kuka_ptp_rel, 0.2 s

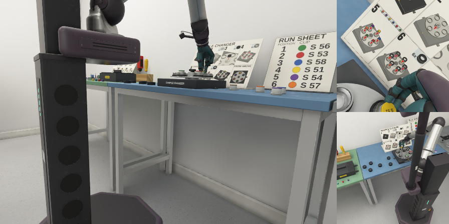R joints 46 47 52 107 111 -15 -152, 575 9 906, 0 0 -100, 93 35 0, 21, tips 15 28 124, 24 64 125, 6 63 125, -10 43 56, -22 42 51. Torso joints 680. Base. Camera -217 -698 861, 62 77 -17, 78 -62 3

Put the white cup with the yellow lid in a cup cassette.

GRIP(5.4)
SET_thumb({thumb_x 0.1, thumb_y -1.6, thumb_z 0.5})
SET_index({index_x -0.1, index_y 1.5, index_z 0.4})
